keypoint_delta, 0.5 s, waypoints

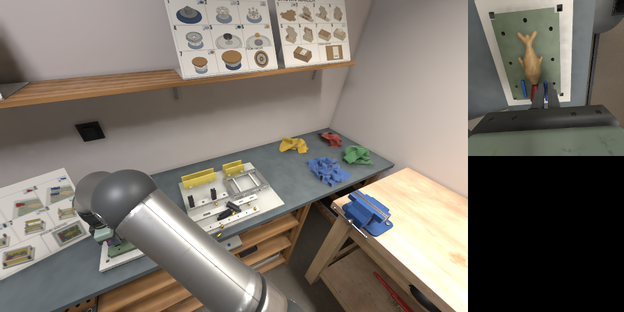R -441 670 365, 0 100 0, 41 0 -91, 7. Base. Camera 1604, 0 60 80, 100 0 0

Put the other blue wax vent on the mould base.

R499506500501500494496500506
